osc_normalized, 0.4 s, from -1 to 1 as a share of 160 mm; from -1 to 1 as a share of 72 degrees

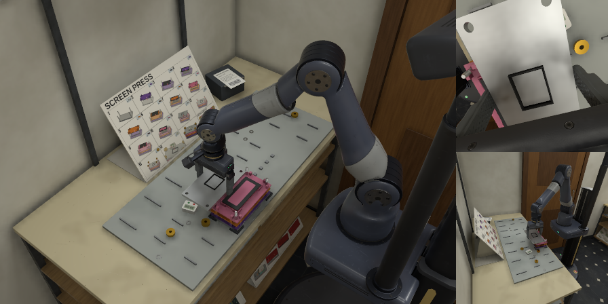R 475 161 135, 0 0 -100, 100 0 0, 100. Base. Camera -94 852 1153, 42 -57 -71, -80 -60 -1

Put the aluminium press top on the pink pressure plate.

[-0.321, -0.292, -0.039, 0.000, 0.000, 0.000, -0.65, 0.000, 0.000, 0.000]
